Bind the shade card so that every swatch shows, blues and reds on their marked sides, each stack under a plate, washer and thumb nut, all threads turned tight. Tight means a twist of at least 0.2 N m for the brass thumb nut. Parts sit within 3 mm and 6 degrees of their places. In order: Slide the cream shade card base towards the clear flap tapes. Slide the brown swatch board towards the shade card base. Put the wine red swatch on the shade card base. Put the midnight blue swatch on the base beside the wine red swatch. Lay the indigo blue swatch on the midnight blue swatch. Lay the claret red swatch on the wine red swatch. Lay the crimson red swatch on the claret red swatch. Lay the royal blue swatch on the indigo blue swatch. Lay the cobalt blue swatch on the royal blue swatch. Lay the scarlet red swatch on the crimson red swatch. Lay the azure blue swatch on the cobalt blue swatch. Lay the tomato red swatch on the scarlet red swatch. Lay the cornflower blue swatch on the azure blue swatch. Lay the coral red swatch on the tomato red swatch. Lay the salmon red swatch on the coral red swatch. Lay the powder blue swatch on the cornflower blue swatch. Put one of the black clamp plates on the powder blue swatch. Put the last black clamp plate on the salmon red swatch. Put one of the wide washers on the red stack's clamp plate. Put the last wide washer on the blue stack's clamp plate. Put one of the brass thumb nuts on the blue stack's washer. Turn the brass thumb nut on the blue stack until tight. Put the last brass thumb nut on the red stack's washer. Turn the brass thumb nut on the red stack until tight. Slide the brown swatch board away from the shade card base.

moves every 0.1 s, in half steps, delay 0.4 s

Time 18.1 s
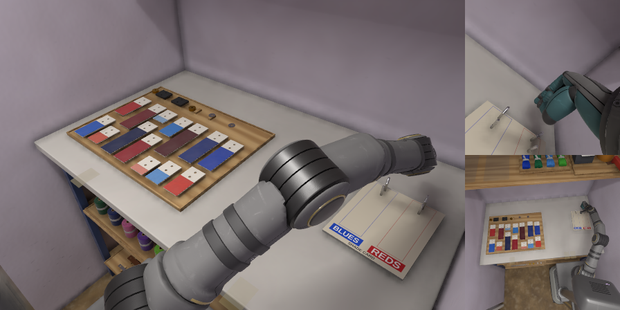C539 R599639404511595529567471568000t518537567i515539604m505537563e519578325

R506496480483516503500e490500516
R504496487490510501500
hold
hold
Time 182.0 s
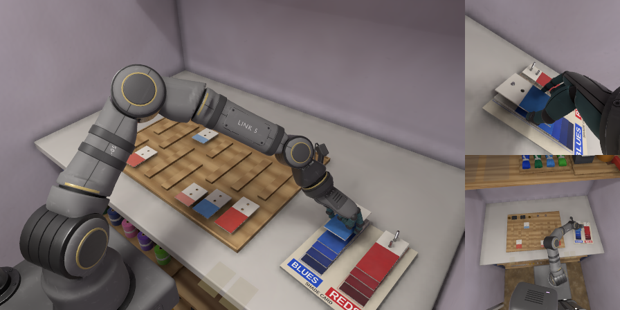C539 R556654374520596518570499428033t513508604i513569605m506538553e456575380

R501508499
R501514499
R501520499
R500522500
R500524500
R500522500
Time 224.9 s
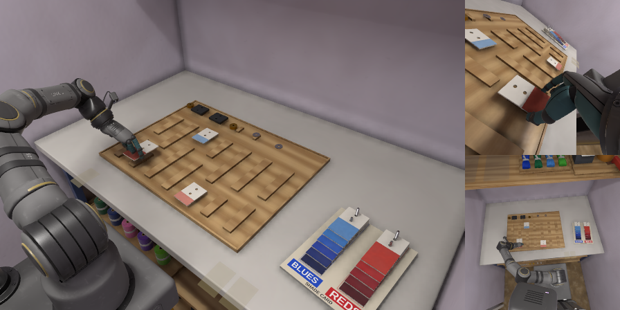C539 R423653444515597517576499435032t513508604i512569605m506536554e388586376

R633498423
R633500423
R633500423499502499500
R633500423
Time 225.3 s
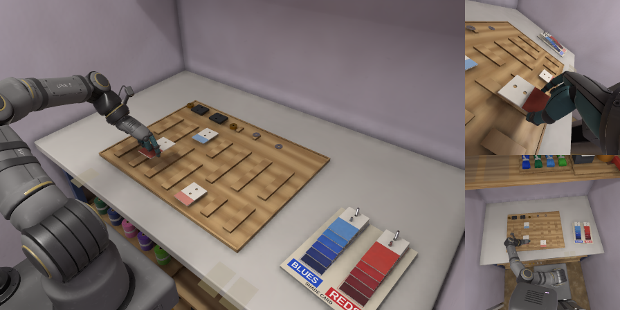C539 R440647434516597517576499435033t513508604i512569605m506537553e389577370

R633500423500502497500
R633500423501504499500
R633500423
R633498423
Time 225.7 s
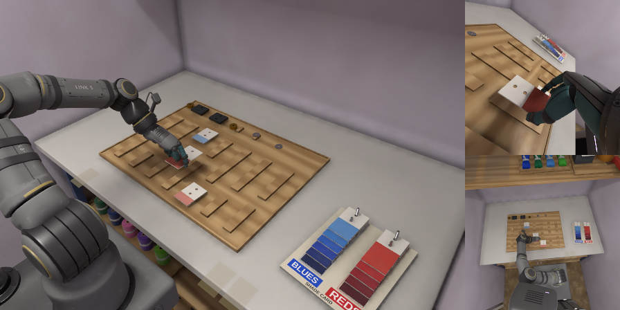C539 R460646423516597517575500433033t513508604i512569605m506537553e394571368

R633498423501502499500
R633498423
R633500423501502499500
R633500423500502497500
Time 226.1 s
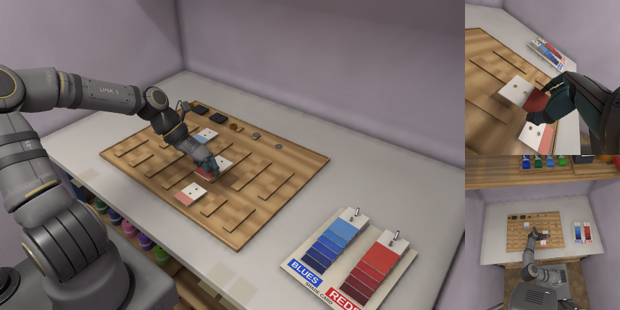C539 R481647411517597517574499432033t513508604i512569605m506537553e401568370

R633500423
R633498423500502497500
R633498423501504499500
R633498423
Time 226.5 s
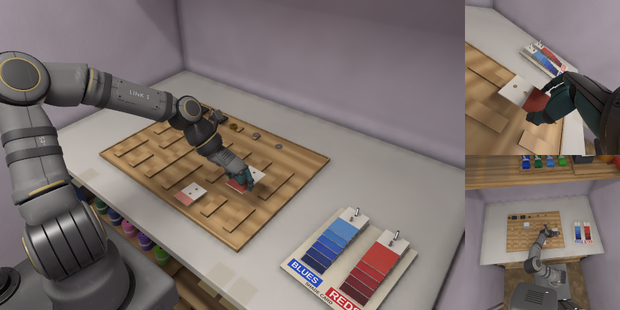C539 R502646399517597517573500432033t513508604i512569605m506537553e411565374

R633500423
R633500423501502499500
R633500423
R633498423501502499500
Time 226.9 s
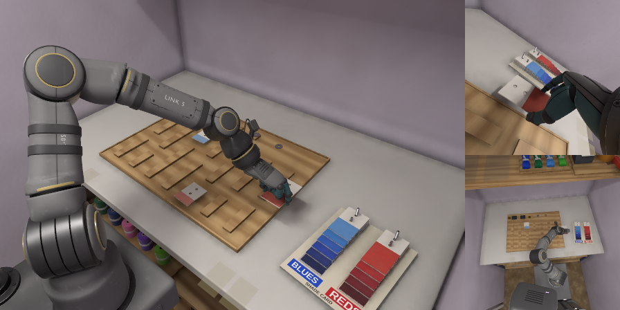C539 R522646387518597517572499431033t513508604i512569605m506537553e426565378

R631498424501502499500
R628500424
R621502429501502499500
R603506439
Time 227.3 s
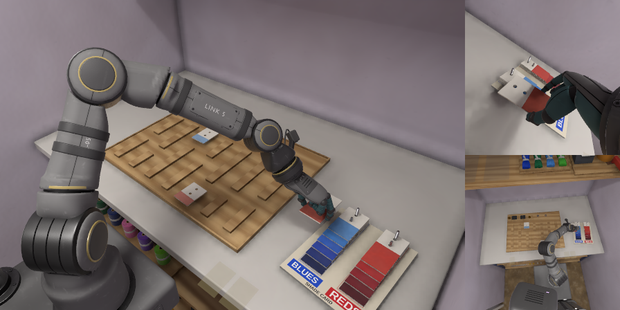C539 R543647375518597517571499430032t513508604i512569605m506537553e444566377

R582510452501502499500
R552512470
R527514484
R510514496
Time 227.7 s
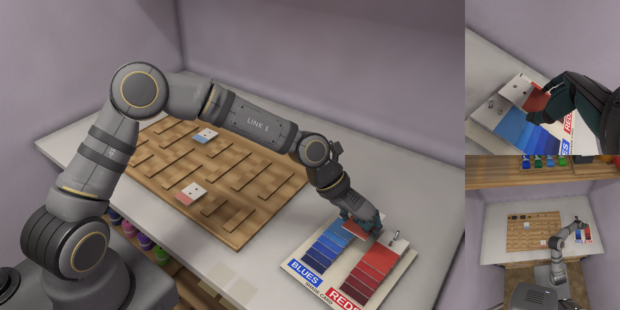C539 R563646364518597517570499429032t513508604i512569605m506537553e462571372

R503512500
hold
hold
hold
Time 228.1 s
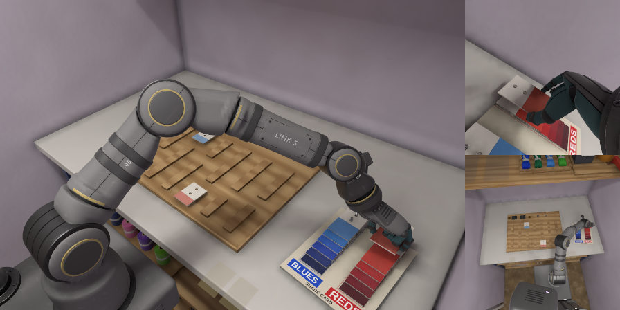C539 R574648358519597518570500428032t513508604i512569605m506537553e471576368

hold
hold
hold
R497500500
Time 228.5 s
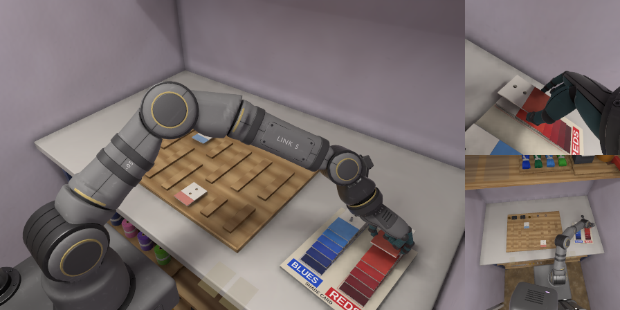C539 R574650358519596518570499428032t513508604i512569605m506537553e472577368

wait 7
R500504500500502500500
R500506500
R500510500
R501510501500502500500
R501510499
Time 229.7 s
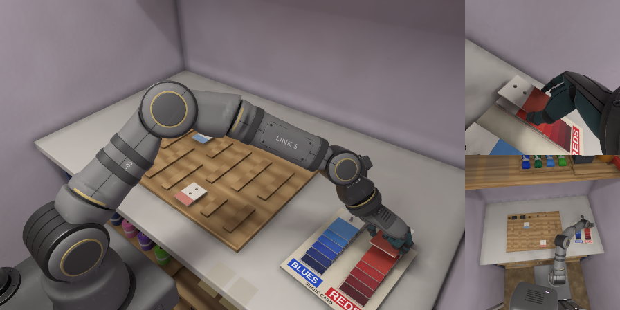C539 R574650358519596518570499428032t513508604i512569605m506537553e472576368

R501508499
R500506497
R497506500
hold
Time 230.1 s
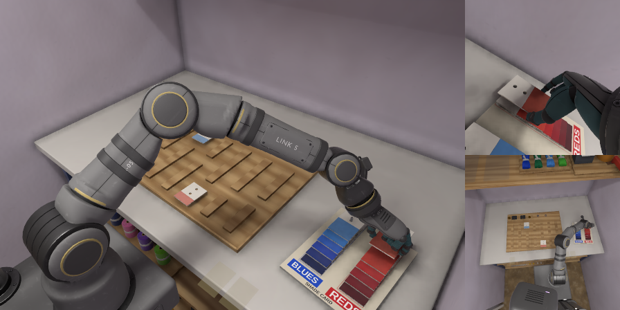C539 R574651358519597518569499428032t513508604i512569605m506537553e472577369

R497504503
R501504501
hold
R501504499
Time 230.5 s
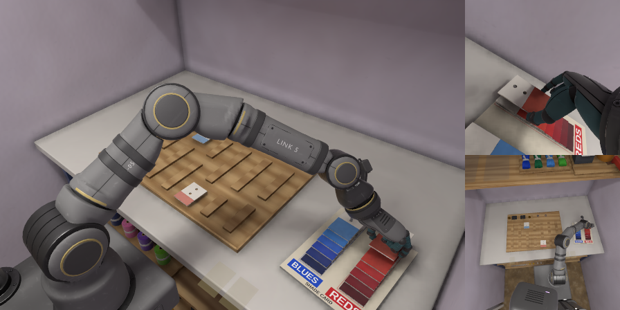C539 R574652357519596518569499427032t513508604i512569605m506537553e472578369

R500504500
R500504500
hold
hold
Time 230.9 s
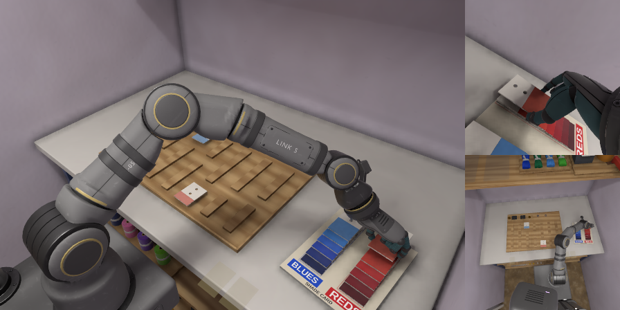C539 R574653358519597518569499427032t513508604i512569605m506537553e472578369

hold
R500502500
R500508500
R500516500
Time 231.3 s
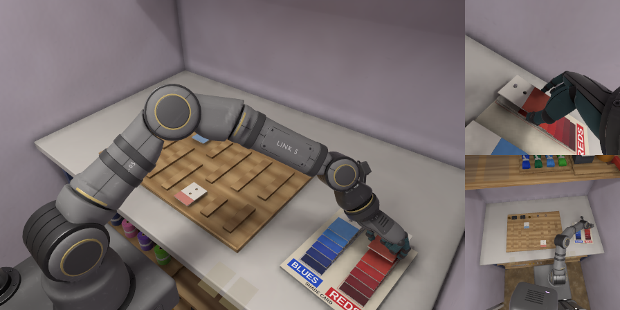C539 R574654358519596518569499427032t513508604i512569605m506537553e472578369

R500524500
R500526500
R500524500
R500516500
hold
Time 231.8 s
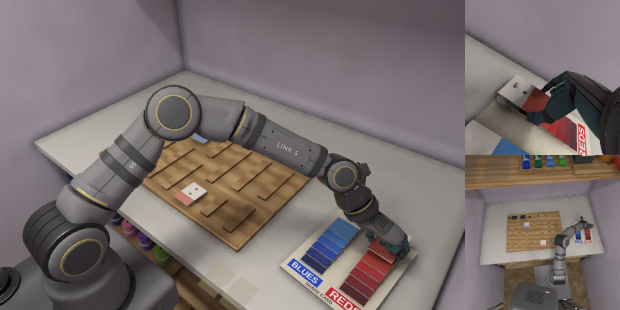C539 R574655358519596518569499427032t513508604i512569605m506537553e473579370

hold
R500502500
hold
hold
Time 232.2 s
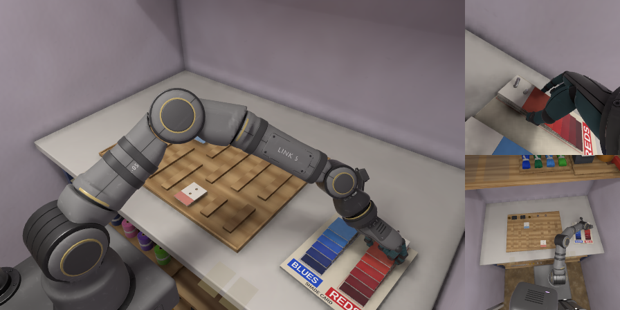C539 R574659358520596518569499427032t513508604i512569605m506537553e474581370

Rt501508500i501492500
Rt500499500i500500501
Ri500501500
Rt500498500i500501500
Rt500498500i500502499
Rt500497500i500502500
Rt500494500i500506500m500499504
Rt500496500m500499506
Rt500497500m500499507
Rm500500505
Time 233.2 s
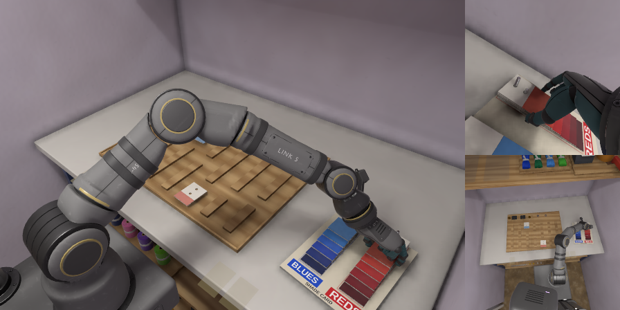C539 R574659358519597518569499427037t513506605i512572605m506537553e474581370

R499488501m500500504
R494468503
R475448511
R446436523500498500500
